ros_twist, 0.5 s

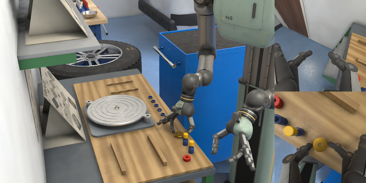R 371 -100 33, 32 5 -94, 22 -98 2, 45, tips 0 -32 145, 23 102 129, 0 30 147, -23 100 131. L 527 245 177, 81 2 -59, 3 -100 0, 44, tips 0 32 145, 23 -103 129, 0 -30 146, -23 -103 129. Base. Camera 1357 813 916, -57 -69 -45, -76 65 -4

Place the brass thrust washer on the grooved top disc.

right_twist: {linear: {x: 0.001, y: 0.000, z: -0.005}, angular: {x: 0.00, y: 0.00, z: 0.00}}
right_gripper: {position: 0.022}
right_thumb: {thumb_x: 0.000, thumb_y: 0.014, thumb_z: -0.005}
right_index: {index_x: 0.000, index_y: -0.012, index_z: 0.010}
right_middle: {middle_x: 0.000, middle_y: -0.031, middle_z: -0.012}
right_ring: {ring_x: 0.000, ring_y: -0.013, ring_z: 0.011}
left_twist: {linear: {x: 0.000, y: 0.000, z: 0.000}, angular: {x: 0.00, y: 0.00, z: 0.00}}
left_gripper: {position: 0.045}
left_thumb: {thumb_x: 0.000, thumb_y: 0.000, thumb_z: 0.000}
left_index: {index_x: 0.000, index_y: 0.000, index_z: 0.000}
left_middle: {middle_x: 0.000, middle_y: 0.000, middle_z: 0.000}
left_ring: {ring_x: 0.000, ring_y: 0.000, ring_z: 0.000}
cmd_vel: {linear: {x: 0.000, y: 0.000}, angular: {z: 0.000}}
